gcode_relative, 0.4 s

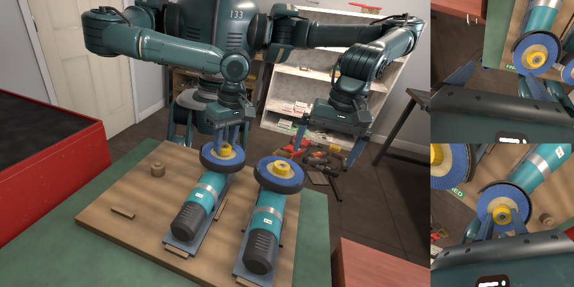R 396 72 967, 0 0 -100, 63 -77 0, 36. L 437 305 1007, 0 0 -100, -30 -95 0, 110. Base. Camera 894 54 1292, -84 -1 -54, -8 99 10

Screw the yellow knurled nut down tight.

T1 G91 G1 X-0.9 Y-0.2 Z0.0 A0.0 B0.0 C-51.3 S0.8
